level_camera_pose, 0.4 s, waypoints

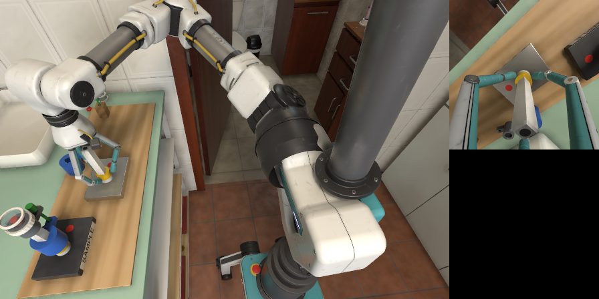R -349 540 370, -1 100 -1, -89 -2 -45, 36, tips 0 -26 198, 20 12 199, -21 12 199. Base. Camera 1458, -1 77 64, 100 1 0
R413635342499600499411498455036t500500500i500500500m500500500 B500500500

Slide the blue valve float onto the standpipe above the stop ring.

R413609343499600499411498455047t500496501i506503501m495503501
